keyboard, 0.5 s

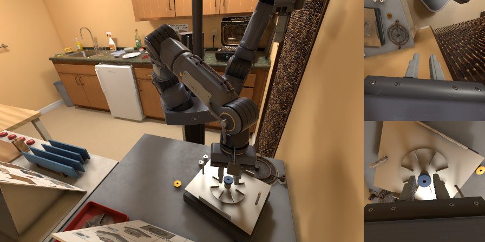R 113 427 312, 0 100 0, -98 0 18, 34. L 316 97 608, 1 100 0, 63 0 77, 20. Base. Camera 539, -3 56 83, 100 6 0

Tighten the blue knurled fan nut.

R> e3 x34
